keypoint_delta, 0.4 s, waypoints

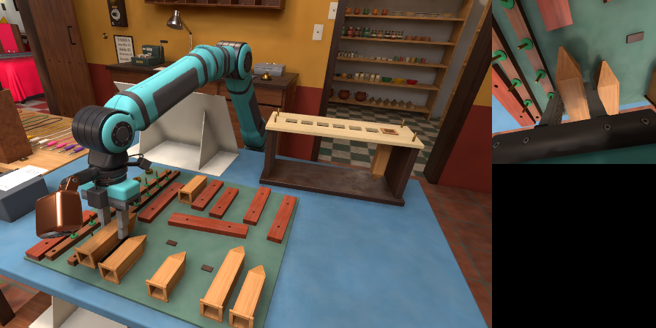R -269 414 452, -4 99 -13, 95 0 -32, 33. Base. Camera 1248, 2 47 88, 100 -4 0

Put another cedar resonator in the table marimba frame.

R556423531505500498495500502 B500500500
